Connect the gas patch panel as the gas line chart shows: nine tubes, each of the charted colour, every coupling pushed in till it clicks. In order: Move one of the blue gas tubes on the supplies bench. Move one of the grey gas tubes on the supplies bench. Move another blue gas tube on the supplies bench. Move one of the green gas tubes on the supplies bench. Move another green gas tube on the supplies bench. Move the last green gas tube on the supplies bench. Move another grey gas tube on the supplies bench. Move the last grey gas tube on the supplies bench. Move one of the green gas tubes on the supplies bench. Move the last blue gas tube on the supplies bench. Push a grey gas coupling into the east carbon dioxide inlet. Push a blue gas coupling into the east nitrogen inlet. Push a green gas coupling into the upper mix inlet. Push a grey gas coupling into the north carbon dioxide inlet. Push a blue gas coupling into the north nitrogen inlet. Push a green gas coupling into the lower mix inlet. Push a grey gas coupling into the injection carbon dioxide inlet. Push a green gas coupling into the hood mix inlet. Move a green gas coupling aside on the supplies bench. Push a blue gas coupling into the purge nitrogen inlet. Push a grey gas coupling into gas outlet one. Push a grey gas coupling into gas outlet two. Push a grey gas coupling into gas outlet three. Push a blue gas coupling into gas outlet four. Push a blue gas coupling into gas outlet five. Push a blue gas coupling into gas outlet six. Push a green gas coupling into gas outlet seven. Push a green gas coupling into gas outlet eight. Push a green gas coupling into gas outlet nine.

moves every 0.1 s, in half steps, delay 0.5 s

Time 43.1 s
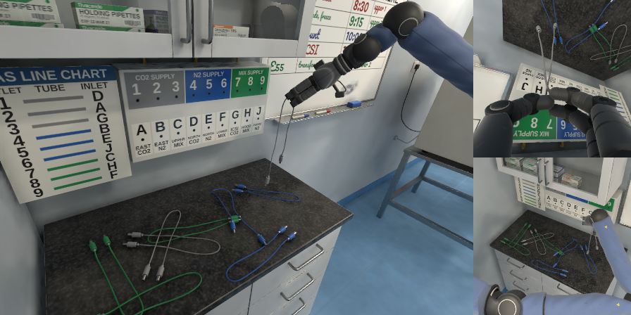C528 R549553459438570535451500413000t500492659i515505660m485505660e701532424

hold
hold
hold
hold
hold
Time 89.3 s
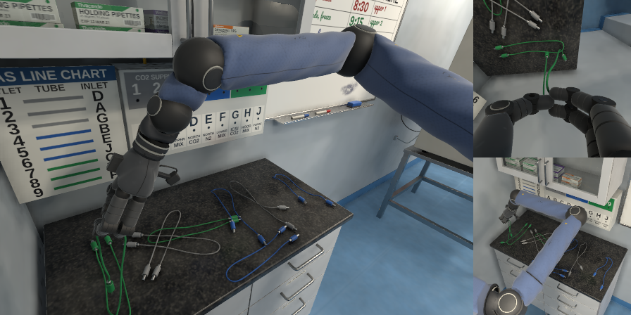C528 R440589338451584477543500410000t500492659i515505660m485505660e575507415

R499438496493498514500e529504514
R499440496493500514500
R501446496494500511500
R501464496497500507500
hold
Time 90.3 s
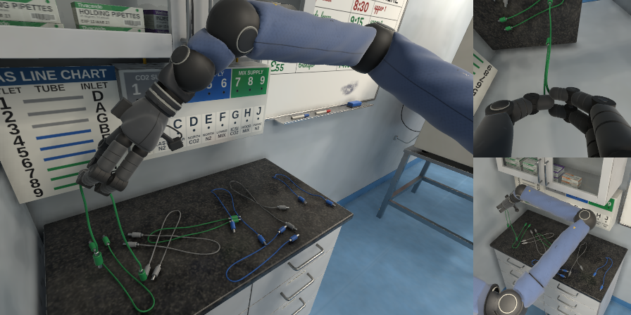C528 R439564337437571470543500410000t500492659i515505660m485505660e587505420

hold
hold
hold
hold
hold
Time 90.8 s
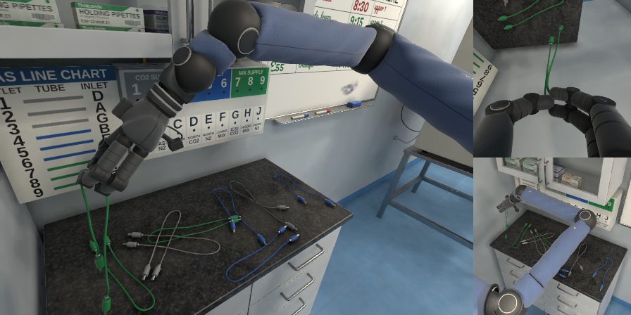C528 R439564338436571470543500410000t500492659i515505660m485505660e587506420

hold
hold
hold
hold
hold
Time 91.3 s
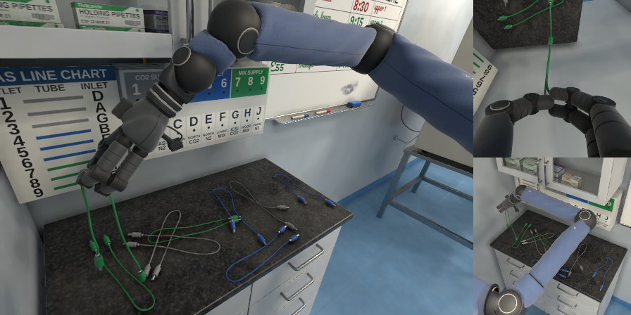C528 R439564338436571470543500410000t500492659i515505660m485505660e587506420

hold
hold
hold
hold
hold
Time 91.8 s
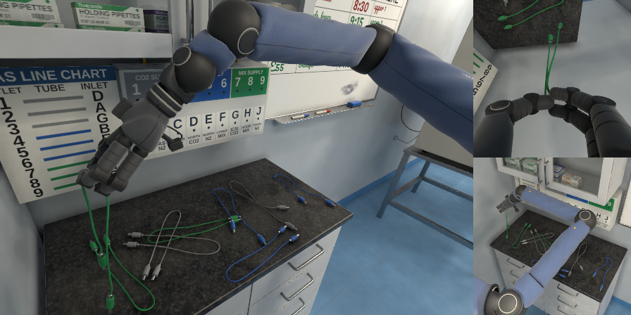C528 R439564338436571470543500410000t500492659i515505660m485505660e587506420

hold
hold
hold
hold
hold
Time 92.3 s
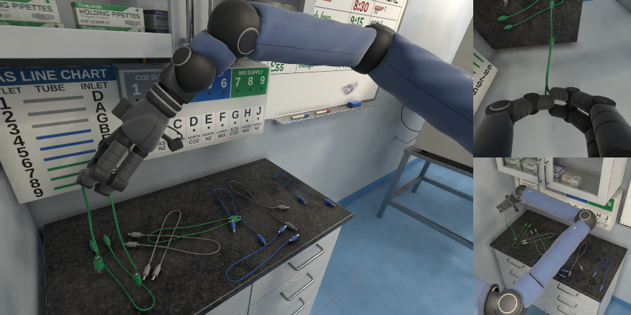C528 R439564338436571470543500410000t500492659i515505660m485505660e587506420

hold
hold
hold
hold
hold
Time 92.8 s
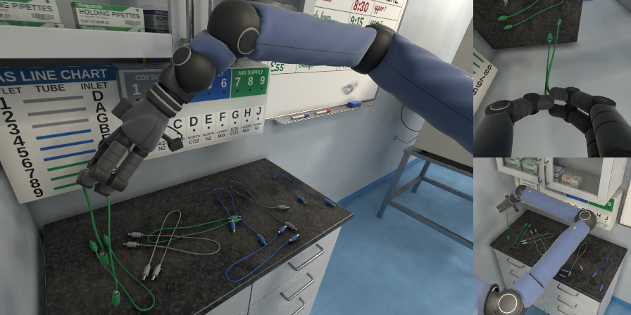C528 R439564338436571470543500410000t500492659i515505660m485505660e587506420

hold
hold
hold
hold
hold
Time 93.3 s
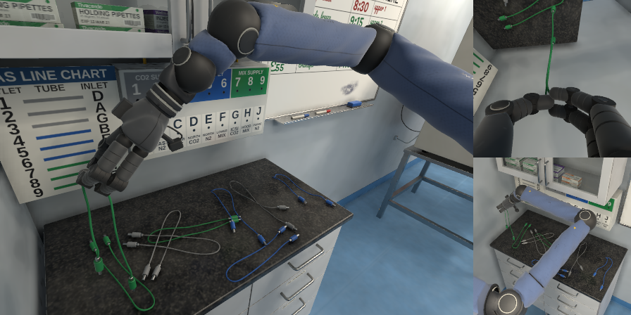C528 R439564338436571470543500410000t500492659i515505660m485505660e587506420

hold
hold
hold
hold
hold
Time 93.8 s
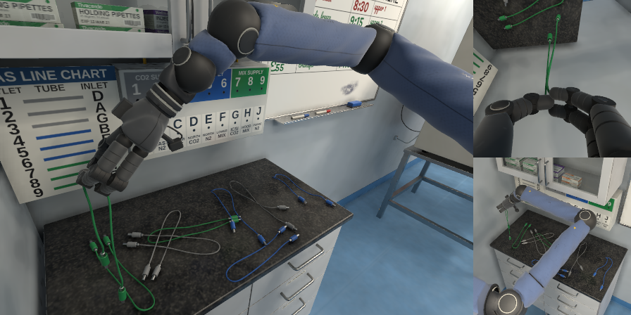C528 R439564338436571470543500410000t500492659i515505660m485505660e587506420

hold
hold
hold
hold
hold
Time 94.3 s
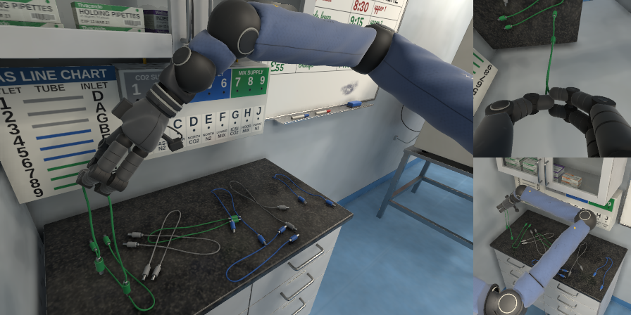C528 R439564338436571470543500410000t500492659i515505660m485505660e587506420

hold
hold
hold
hold
hold
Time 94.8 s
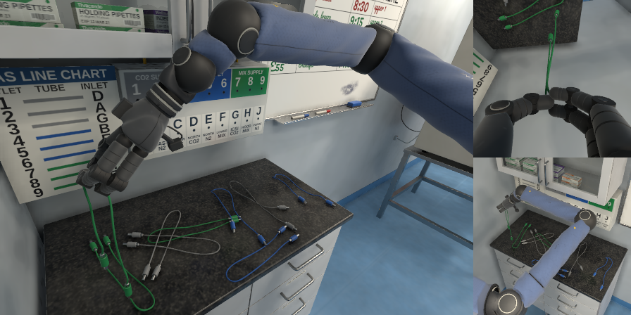C528 R439564338436571470543500410000t500492659i515505660m485505660e587506420

hold
hold
hold
hold
hold
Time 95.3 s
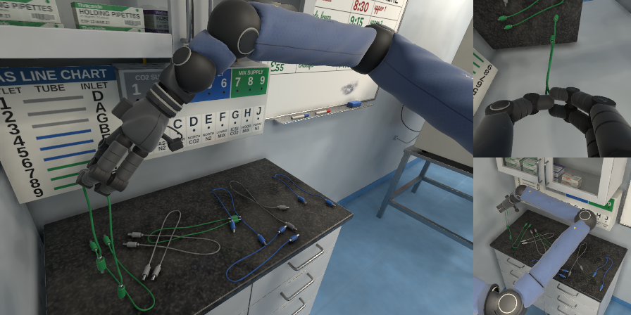C528 R439564338436571470543500410000t500492659i515505660m485505660e587506420

hold
R504496499
R511496504500502500500
R523496512500506500500
R532496518500508500500
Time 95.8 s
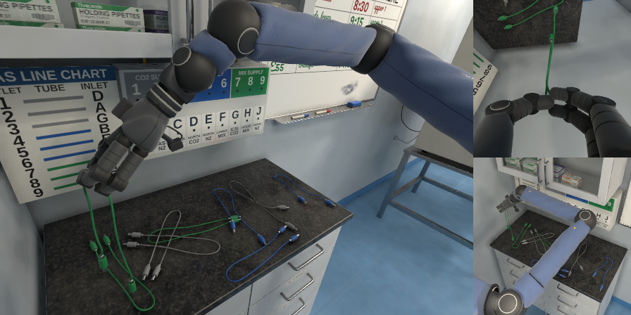C528 R439564338436571470543500410000t500492659i515505660m485505660e587506420

R542496526500510500500e544502517
R550498533500512500500e555500519
R563498538500516500500e566502521
R573498546500520500500e576506523
R583498554500522498500e586508523
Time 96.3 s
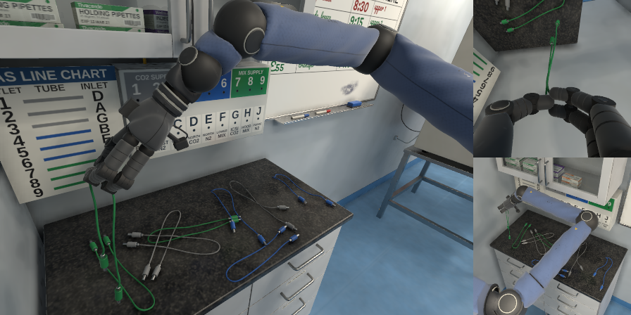C528 R444564341435571472539500408000t500492659i515505660m485505660e591506422

R592498561500524498500t500519486e596506521
R602498569502526498500e608508521
R609498574502528500500m500484490e616510517
R614498577502530498500e619514514
R616498578500532498500e620520510
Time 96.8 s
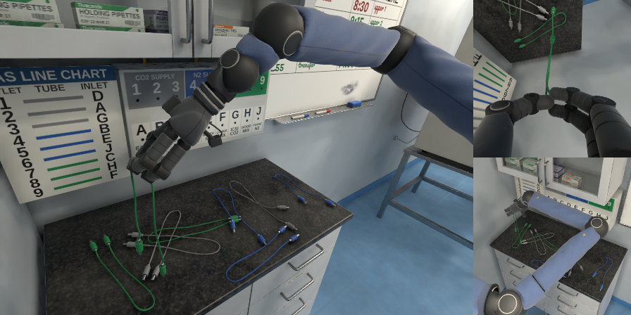C528 R460564353431570482525500403000t500492659i515505660m485505660e610506428

R616498578500532498500e619522504
R614498579502532498500e616524501
R612496579502530498500e615526495
R612498577500530498500e612530489
R607498572500530498500
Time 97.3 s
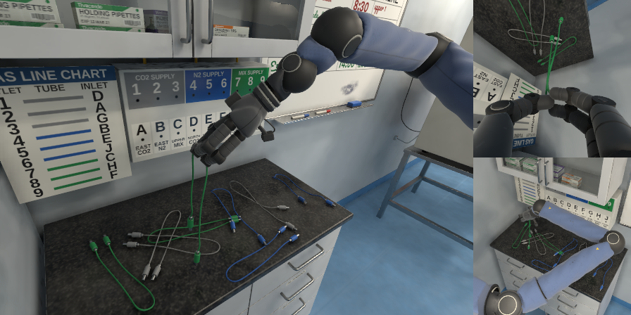C528 R488564374429570500500500400000t500492659i515505661m485505660e639509432

R597500566502528498500
R583502558502524498500
R574506552502522498500
R564512544502518498500e563532487
R557518537500516498500e552528485
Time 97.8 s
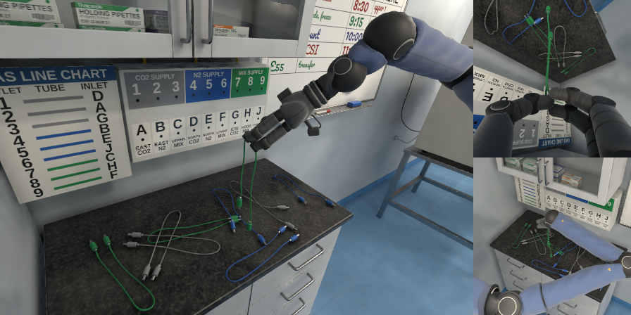C528 R517564396431570518473499404000t500492659i515505660m485505660e669516431

R545522530500514498500
R535528521502510498500
R523532514502508498500
R514534509
R500546508499500496500
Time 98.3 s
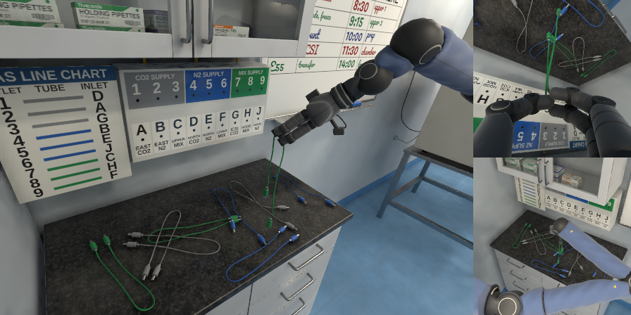C528 R535567411436570530457499410000t500492660i515505660m485505660e686524428

R486560511496496493500
R468570523494488489500
R454576536494480489500e491520506
R441576553496472489500
R432574565498464488500
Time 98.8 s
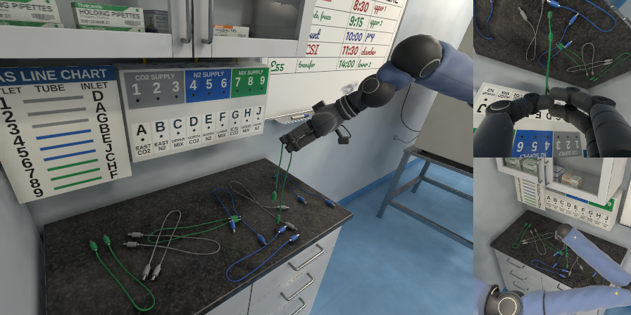C528 R541577416439571534452500412000t500492660i515505660m485505660e690530428

R427576572497460486500
R427578574499458484500e433504522
R436582574504456481500e419498523
R444586575510454480500e406496521
R458594572516456476500e398498519
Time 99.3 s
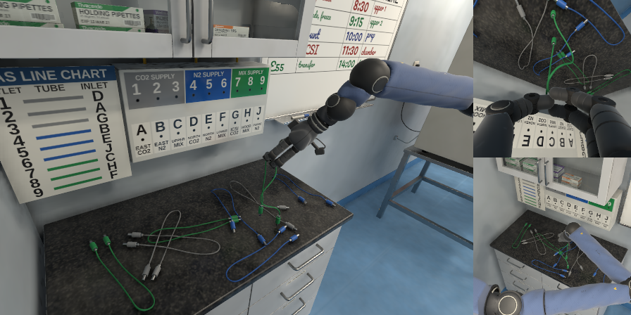C528 R528597426442580519470501405000t500492660i515505660m485504660e682533431

R465598570521460475500e393500516
R465598570526464476500e386500511
R462596573528472478500
R455586577531484481500
R448578576532492485500
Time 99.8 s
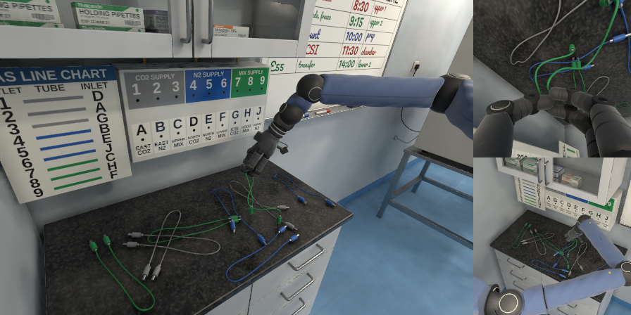C528 R512621446455589501510507401000t500492660i515505660m485504660e659532436

R452566563530500488500i500485490
R463556546527504490500e411514494
R475542530521506492500t500512490i500491493m500491493e425510493
R485530517517506492500t500499496i500504498m500504498e442512494
R493514506t500490499i500512500m500512500e465514497
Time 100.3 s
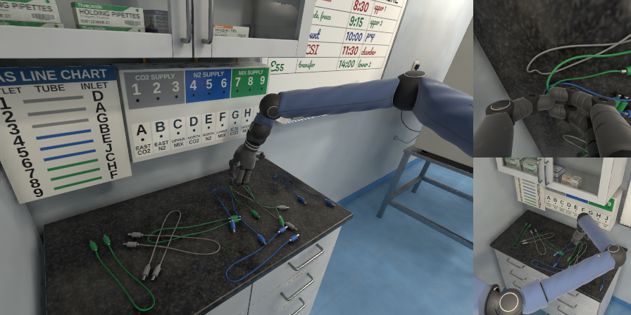C528 R501646466470594514534524409000t500492660i515504660m485504660e630534437

Rt500488500i500513500m500514501
R502496498502502500500i500511501m500512502
Rt500496501i500508501m500505501
Ri500506501m500501500
Ri500505501
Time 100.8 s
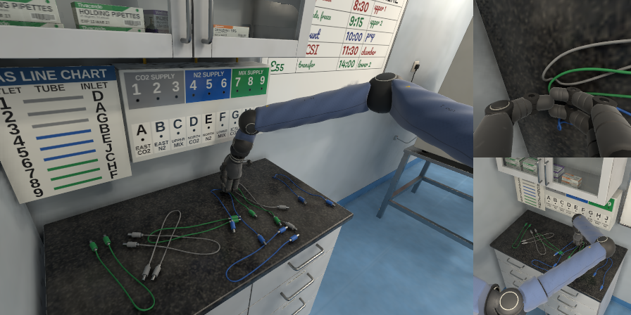C528 R495658474478593529533535413000t500490657i515508659m485507658e615536436

hold
Ri500503502
hold
R501494496
R506482491i500502501
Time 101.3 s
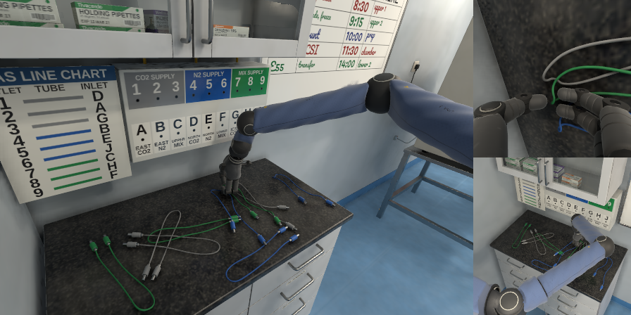C528 R495658474478593530533536413016t500480659i515518659m485518660e614536435

R512464481i500501501
R522440467i500499500
R528426447i500497499
R529430421498508498500
R516438399495516495500e493466493
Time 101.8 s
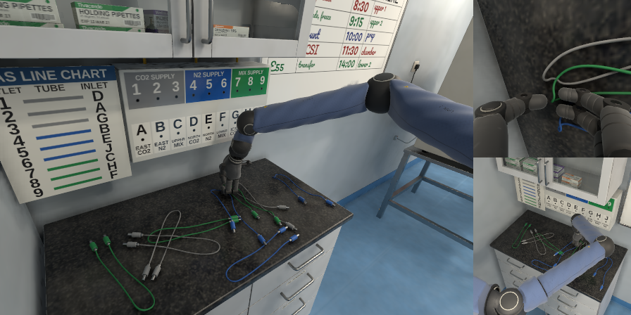C528 R495657473479593530533536413016t500480659i515520661m485518660e615535436

R490456384491528494500e449468488
R470472375488536492500e415476483
R457484372488540492500e393484477
R453488371489540494500e387464466
R449486372487538497500e383450457
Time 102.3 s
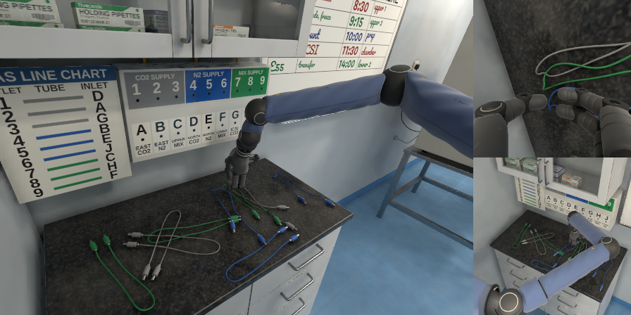C528 R502641458480593530528535411015t500480659i515518660m485518660e622527436

R448486374487538497500e386448450
R444488375487538497500e386448444
R440490378487538497500e392460443
R439490380487536498500e404486450
R439492380486534501500e410484447
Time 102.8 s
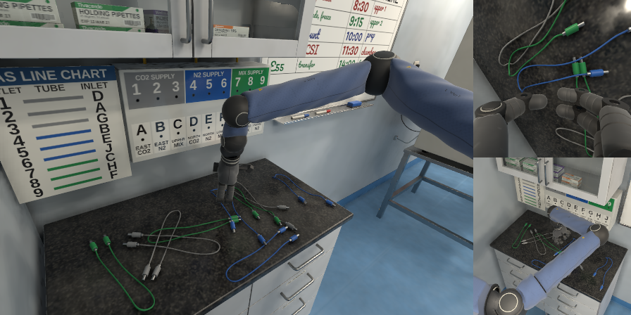C528 R493637426493596526498526403015t500480659i515518660m485518660e598518428

R435492385488534500500e415486446
R432488385488534502500e418502449
R432492385488534502500e426522458
R428490388489532504500e430524459
R426490391489532504500e428504445
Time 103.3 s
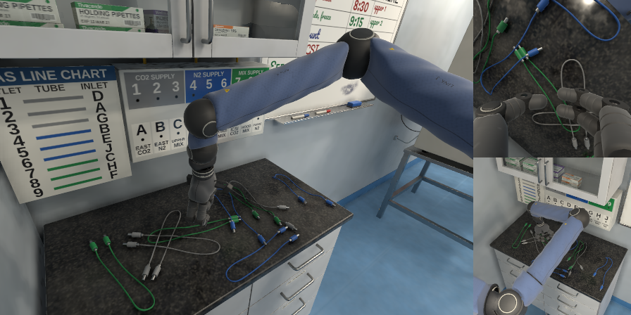C528 R478635395501599516466516407015t500480659i515518660m485518660e572508413

R427492393491532504500e431498441
R431490404491528506500e439510449
R440492416493524506500e452522463
R453492438493518506500e464520473
R467494458495514503500
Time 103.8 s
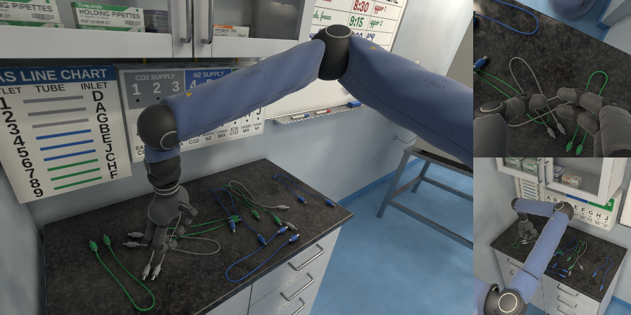C528 R461633365503600506440507421015t500480659i515518660m485518660e552508399

R483496477
hold
R501498496500500502500
hold
hold
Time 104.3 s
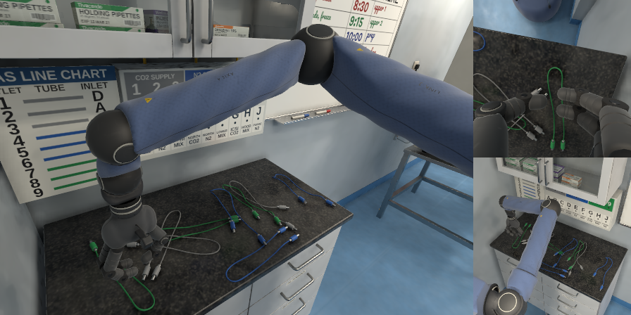C528 R447632346501600500424501434015t500480659i515518660m485518660e541510389

hold
hold
R500498500
hold
hold
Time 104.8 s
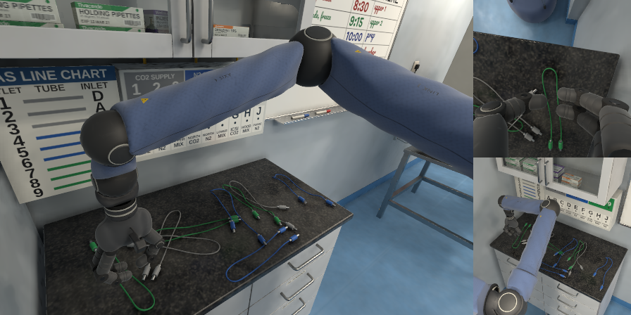C528 R446632345500600500424500435015t500480659i515518660m485518660e541511389

hold
R497520495
R494544489500498500500
R491570486
R489582486502496500500e471554488
R491588487e471554486
R494580489
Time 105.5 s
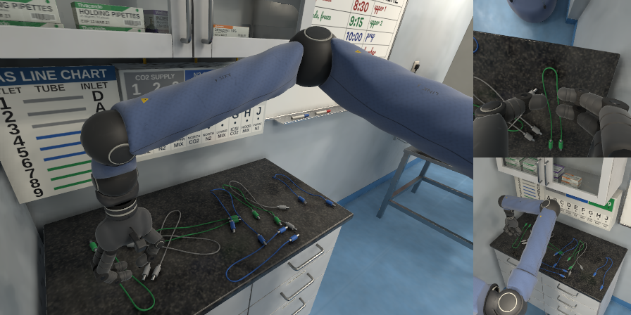C528 R445633345500600500424500435015t500480659i515518660m485518660e540512389

R498564492
R499548496
R500530498
R502518498
R502506498
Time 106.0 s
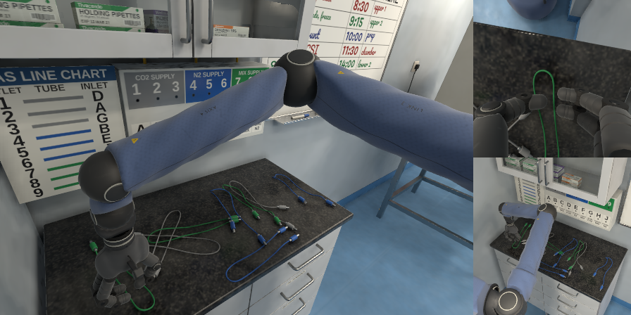C528 R443654342501600500425501433015t500480659i515518660m485518660e534524386

R502506498
hold
Ri500500501
Rt500501500i500499500m500499500
R502504498t500503498i500498499m500498499
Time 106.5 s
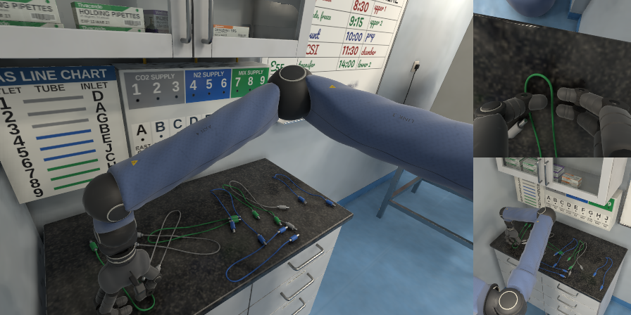C528 R443661342500600501425500434015t500481658i515518660m485518660e532530386

Rt500506497i500495498m500495498
R502502500t500511494i500491496m500491496
Rt500515492i500487494m500487494
Rt500513493i500489495m500488495
Rt500510496i500490497m500490497
Rt500509496i500490497m500491497
Rt500511495i500489496m500490496
R502496498t500512494i500488495m500489495
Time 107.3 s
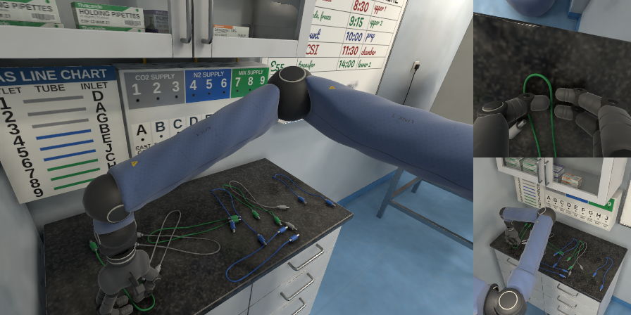C528 R443662342500600500425500433000t500489654i515511656m485511656e532530386

R502492498i500488494m500489494
R500480498t500513492i500487493m500488493
R496464501500498502500i500486493m500487493
R488446511505498505500t500514491e503464493
R478430521509496506500i500486492
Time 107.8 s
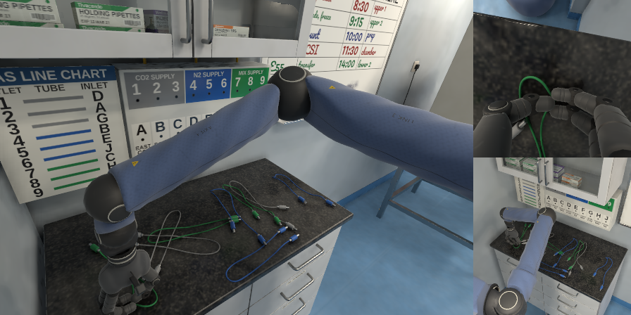C528 R443662342500600500425500434000t500493655i515508658m485507658e533530386

R462410534515494511500t500515490i500485491m500487492
R449402549520492516500
R439400562522490520500m500487492e509436484
R436402564523490524500t500515490e511438485
R441398559523490524500t500515490i500484491e516442490
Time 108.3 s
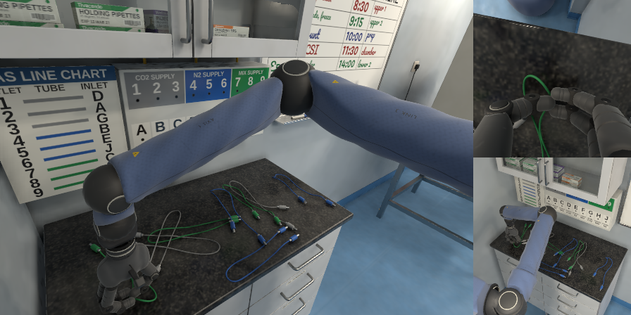C528 R441654344498600502426500433000t500493656i515507659m485506659e534522385

R447394552523488524500e522446496
R457396541521488522500i500483490m500492495e524448497
R471408528516490519500t500515489e522454499
R479422519513492514500
R484434513511494512500
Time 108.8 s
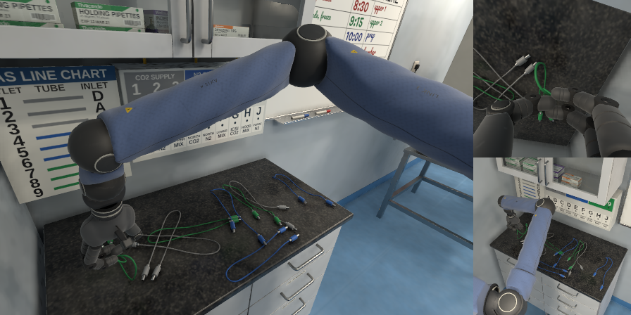C528 R426629359481596518432500427000t500495657i515508660m485500656e538505383

R489442508508496511500
R491440508508496511500
R493440506508494509500e518474500
R493442504506494509500e518474498
R495440503506494509500
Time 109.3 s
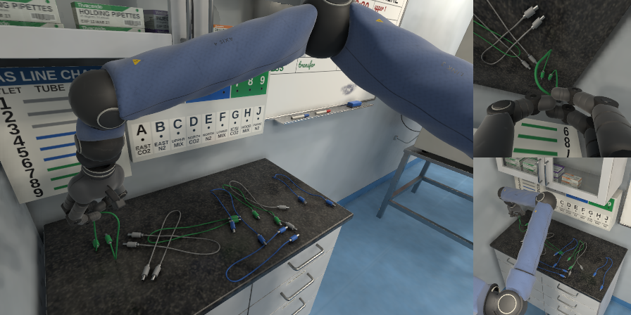C528 R416605368463588529439501421000t500495657i515508660m485500657e544493382

R496442503506496509500
R496442503506496509500
R496444501506494507500
R496444501506494507500
R498444500506496507500e516478499
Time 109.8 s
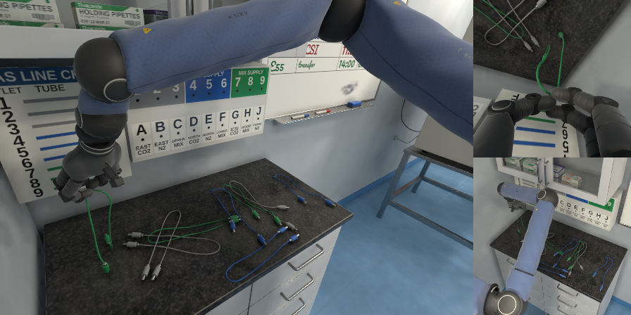C528 R414591371455583532442500418000t500495657i515508660m485500657e550485383

R498446498506496507500e516478497
R500444498506496507500e516482501
R500440498506494507500e521482504
R500436500504494507500e523480503
R502436498504496507500
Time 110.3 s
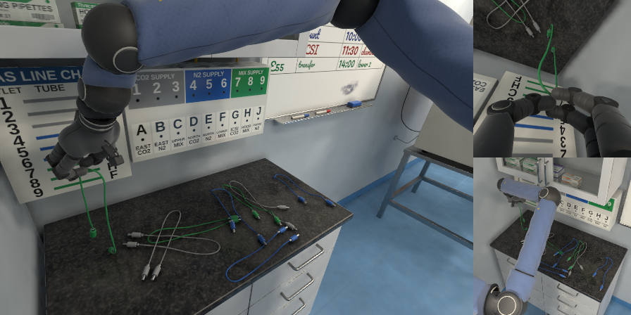C528 R412576372447578534446500416000t500495657i515508661m485500657e555479383

R502442498504496507500
R499464496503496505500
hold
hold
hold
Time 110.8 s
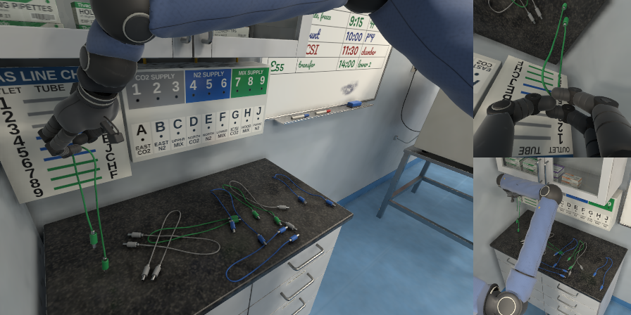C528 R412561373441573534450500414000t500495657i515508661m485500657e562472383

hold
hold
hold
hold
hold
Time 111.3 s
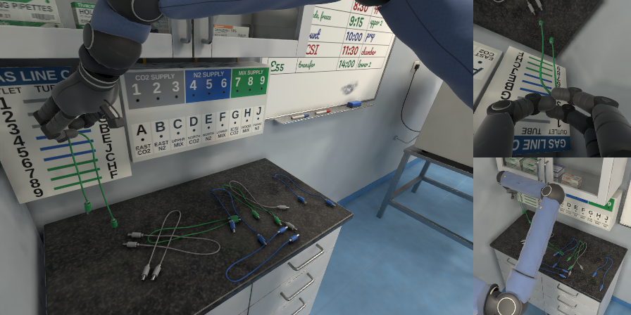C528 R411556373438571534451500413000t500495657i515508661m485500657e563471384

hold
hold
hold
hold
hold
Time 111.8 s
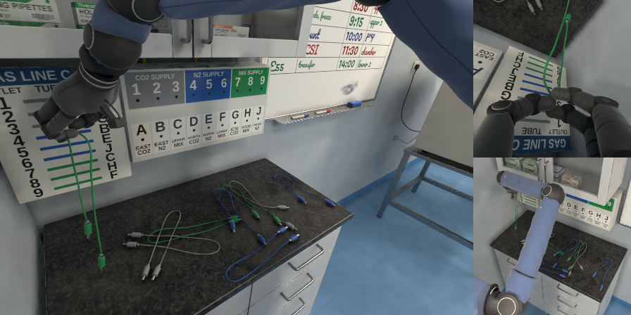C528 R412555373438571534451500413000t500495657i515508661m485500657e563471384

hold
hold
hold
hold
hold
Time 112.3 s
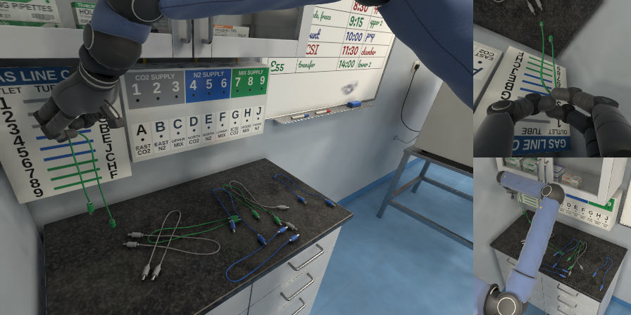C528 R412555373438571534451500413000t500495657i515508661m485500657e563471384

hold
hold
hold
hold
hold
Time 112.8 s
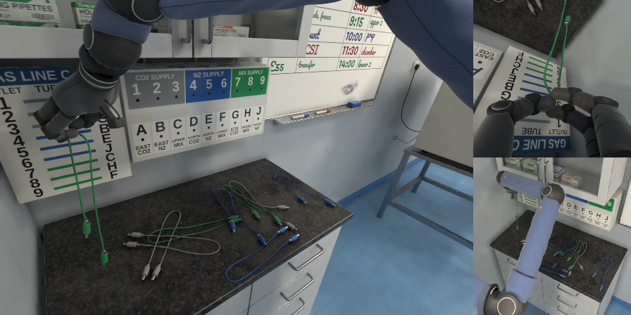C528 R412555373438571534451500413000t500495657i515508661m485500657e563471384

hold
hold
hold
hold
hold
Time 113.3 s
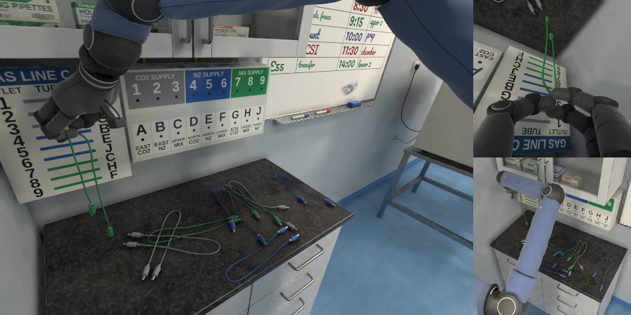C528 R412555373438571534451500413000t500495657i515508661m485500657e563471384

hold
hold
hold
hold
hold
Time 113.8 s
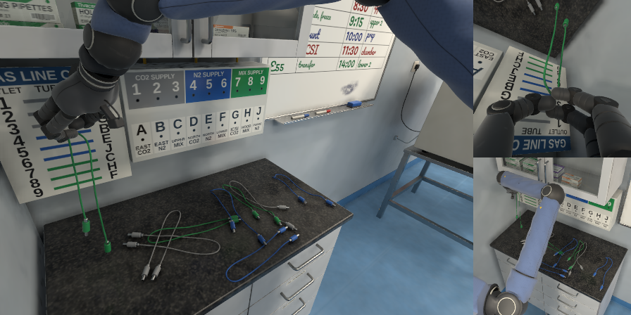C528 R412555373438571534451500413000t500495657i515508661m485500657e563471384

hold
hold
hold
hold
hold
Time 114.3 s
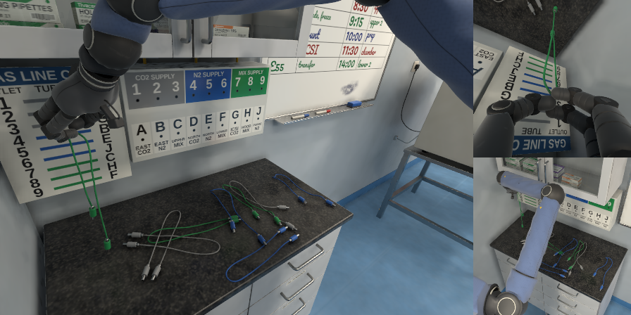C528 R412555373438571534451500413000t500495657i515508661m485500657e563471384

hold
hold
hold
hold
hold
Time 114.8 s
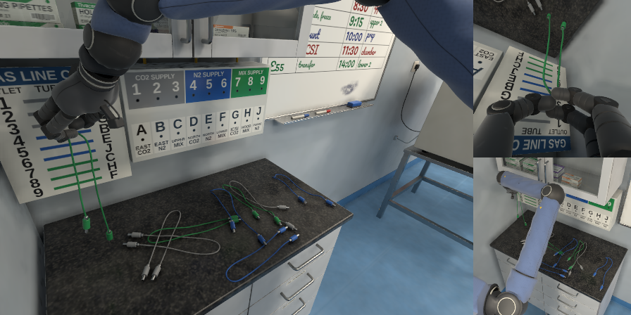C528 R412555373438571534451500413000t500495657i515508661m485500657e563471384

hold
hold
hold
hold
hold
